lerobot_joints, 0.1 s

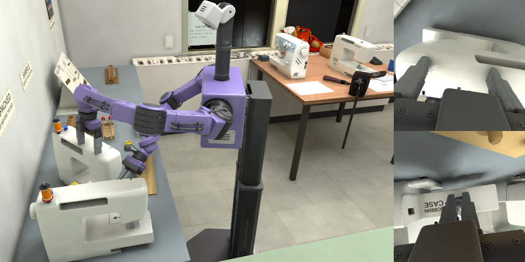R joints 54 15 86 92 -3 39 46, 472 172 56, 51 69 -52, -82 58 -3, 11. L joints 117 41 65 90 73 101 -113, 561 224 276, 8 7 -99, 82 -58 3, 94. Torso joints 825. Base. Camera 113 1308 973, 2 -87 -49, -100 -3 2
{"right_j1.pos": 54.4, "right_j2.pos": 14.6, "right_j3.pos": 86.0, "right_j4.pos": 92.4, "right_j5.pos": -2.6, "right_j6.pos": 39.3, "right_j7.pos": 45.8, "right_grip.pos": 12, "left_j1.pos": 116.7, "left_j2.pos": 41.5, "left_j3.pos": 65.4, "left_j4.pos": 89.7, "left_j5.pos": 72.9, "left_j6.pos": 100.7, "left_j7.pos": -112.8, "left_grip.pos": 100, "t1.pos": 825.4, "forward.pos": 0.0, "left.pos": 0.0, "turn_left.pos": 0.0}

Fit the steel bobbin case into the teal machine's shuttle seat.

{"right_j1.pos": 55.1, "right_j2.pos": 13.1, "right_j3.pos": 85.9, "right_j4.pos": 90.3, "right_j5.pos": -1.1, "right_j6.pos": 38.6, "right_j7.pos": 45.5, "right_grip.pos": 6, "left_j1.pos": 114.3, "left_j2.pos": 43.0, "left_j3.pos": 65.8, "left_j4.pos": 91.6, "left_j5.pos": 72.3, "left_j6.pos": 96.7, "left_j7.pos": -109.9, "left_grip.pos": 100, "t1.pos": 823.8, "forward.pos": 0.1, "left.pos": 0.0, "turn_left.pos": 0.0}
